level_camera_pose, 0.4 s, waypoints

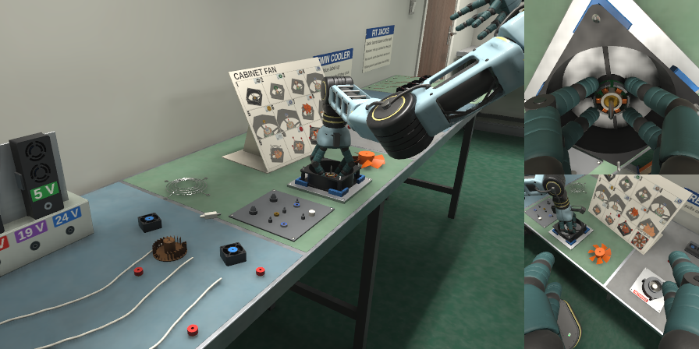R 558 75 1208, -80 60 3, -2 -9 100, 112, tips 19 -66 131, 19 66 131, -19 66 131, -19 -66 131. L 181 432 1019, 0 100 1, 100 0 2, 25, tips 19 21 131, 19 -21 131, -19 -21 130, -19 20 130. Base. Camera 462, 0 39 92, 100 0 0
R639519552420560503498491600112t500500500i500500500m500500500r500500500 L545608505500600501600500502025t500500500i500500500m500500500r500500500 B500500500

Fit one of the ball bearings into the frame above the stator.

L545606505500600501600500502031t500503500i500498500m500499500r500503500
